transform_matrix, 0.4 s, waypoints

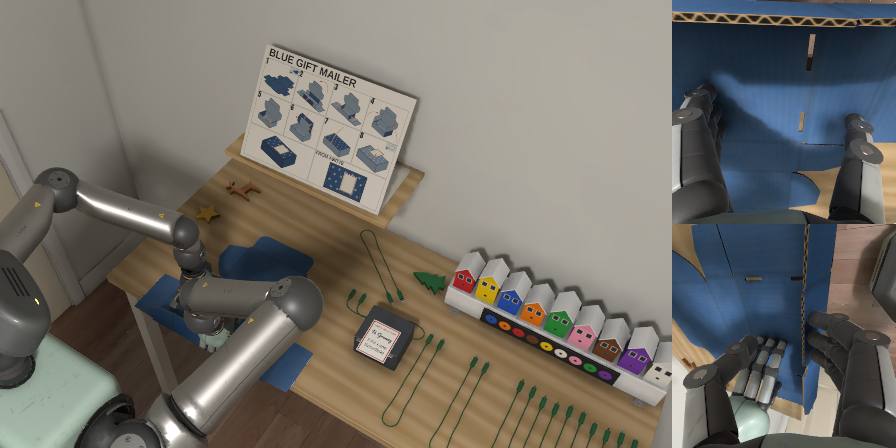R 479 -54 859, 37 10 -92, -93 0 -38, 52, tips 0 -37 145, 23 33 146, 0 33 146, -23 36 146. L 538 85 797, 1 -1 -100, 3 100 -1, 126, tips 0 77 145, 23 -75 147, 0 -74 147, -23 -74 147. Base. Camera -123 -682 2243, 57 32 -75, 52 -85 3
right matrix: 0.039 -0.927 0.374 0.479 -0.994 0.001 0.105 -0.054 -0.098 -0.376 -0.922 0.859; gripper: 0.052; thumb: 0.000 -0.037 0.145; index: 0.023 0.033 0.146; middle: 0.000 0.033 0.146; ring: -0.023 0.036 0.146
left matrix: -1.000 0.026 0.009 0.538 0.026 1.000 -0.006 0.085 -0.009 -0.006 -1.000 0.797; gripper: 0.126; thumb: 0.000 0.077 0.145; index: 0.023 -0.075 0.147; middle: 0.000 -0.074 0.147; ring: -0.023 -0.074 0.147
base: 0.000 0.000 0.000

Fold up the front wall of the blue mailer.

right matrix: 0.042 -0.921 0.386 0.475 -0.995 -0.002 0.102 -0.063 -0.093 -0.388 -0.917 0.886; gripper: 0.055; index: 0.023 0.032 0.146; middle: 0.000 0.035 0.146
left matrix: -0.999 0.032 0.000 0.535 0.032 0.999 0.005 0.086 0.000 0.005 -1.000 0.785; gripper: 0.118; thumb: 0.000 0.067 0.148; index: 0.023 -0.068 0.149; middle: 0.000 -0.072 0.148; ring: -0.023 -0.071 0.148
